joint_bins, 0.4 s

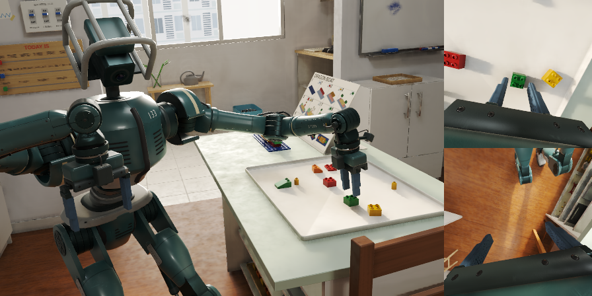R joints 121 62 -97 124 -66 99 -117, 343 -237 182, 0 0 -100, 0 100 0, 110. L joints 66 53 -49 75 -117 104 76, 534 435 53, 5 11 -99, 89 -46 0, 41. Torso joints 260. Base. Camera 1091 -579 558, -70 65 -31, 69 72 -7

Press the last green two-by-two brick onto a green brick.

128 128 128 128 128 128 128 255 123 128 127 128 127 123 128 94 128 128 128 128
